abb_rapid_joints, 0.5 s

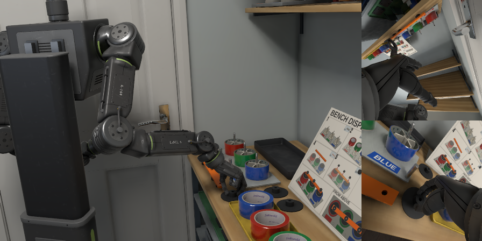R joints -44 0 44 111 3 -49 46, 109 -515 21, 0 0 -100, 26 -96 0, 22, tips 12 22 104, 20 57 105, 5 57 105, -9 36 47, -18 35 43. L joints -21 10 -36 91 137 -60 57, 250 -72 204, 28 -39 88, -1 91 41, 81, tips 13 10 103, 18 -89 104, 3 -90 105, -11 -90 102, -24 -88 86. Torso joints 920. Base. Camera -1088 -735 607, 92 29 -27, 28 -96 -7
T_ROB_R: MoveAbsJ [-44.0,-0.1,43.6,111.2,3.2,-49.1,45.7], vmax, fine, tool0;
T_ROB_R: g_MoveTo 22.3;
T_ROB_R: Set_thumb [12.3,22.4,104.1];
T_ROB_R: Set_index [20.4,57.4,105.1];
T_ROB_R: Set_middle [4.6,57.2,105.2];
T_ROB_R: Set_ring [-8.7,35.8,46.7];
T_ROB_R: Set_little [-18.4,34.9,42.6];
T_ROB_L: MoveAbsJ [-20.6,10.2,-35.6,91.5,137.4,-59.8,56.7], vmax, fine, tool0;
T_ROB_L: g_MoveTo 80.6;
T_ROB_L: Set_thumb [12.6,10.5,103.3];
T_ROB_L: Set_index [17.7,-89.1,104.2];
T_ROB_L: Set_middle [3.3,-89.6,105.2];
T_ROB_L: Set_ring [-10.5,-90.1,102.1];
T_ROB_L: Set_little [-23.6,-87.9,85.7];
Set_torso [919.7];
Set_base [0.0,0.0,0.0];

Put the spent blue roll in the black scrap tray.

T_ROB_R: MoveAbsJ [-46.1,0.4,44.5,116.0,5.1,-52.7,45.9], vmax, fine, tool0;
T_ROB_R: g_MoveTo 23.4;
T_ROB_R: Set_thumb [12.3,21.0,104.1];
T_ROB_R: Set_index [20.4,56.9,105.0];
T_ROB_R: Set_middle [4.6,57.5,105.1];
T_ROB_R: Set_ring [-8.7,34.8,49.7];
T_ROB_R: Set_little [-18.4,33.4,45.6];
T_ROB_L: MoveAbsJ [-20.6,10.3,-35.6,91.5,137.4,-59.7,56.7], vmax, fine, tool0;
T_ROB_L: Set_thumb [12.6,10.3,103.3];
Set_base [-0.1,0.1,0.0];
